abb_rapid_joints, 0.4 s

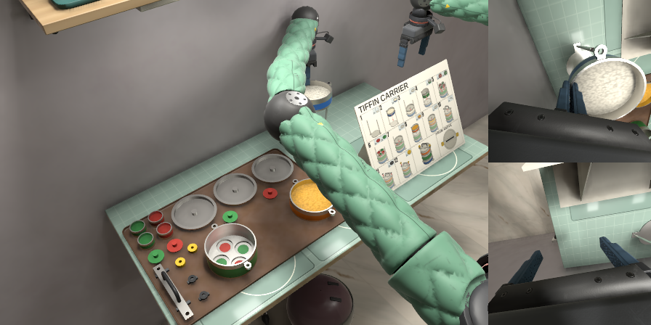R joints 112 69 -99 100 -81 100 -149, 733 -521 240, 0 0 -100, 1 100 0, 110. L joints 104 -2 -100 52 -70 94 -69, 918 -197 206, -9 2 -100, -85 53 9, 4. Torso joints 538. Base. Camera 65 690 946, 61 -42 -67, -62 -78 -8
T_ROB_R: MoveAbsJ [111.7,69.4,-98.8,100.2,-80.9,99.8,-148.6], vmax, fine, tool0;
T_ROB_R: g_MoveTo 110.0;
T_ROB_L: MoveAbsJ [103.7,-2.4,-99.8,51.8,-69.9,93.9,-68.7], vmax, fine, tool0;
T_ROB_L: g_MoveTo 3.7;
Set_torso [538.5];
Set_base [0.0,0.0,0.0];

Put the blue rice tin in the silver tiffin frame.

T_ROB_R: MoveAbsJ [111.7,69.4,-98.8,100.3,-80.9,99.8,-148.6], vmax, fine, tool0;
T_ROB_L: MoveAbsJ [102.9,-2.4,-100.1,52.0,-70.2,93.5,-68.5], vmax, fine, tool0;
T_ROB_L: g_MoveTo 0.0;
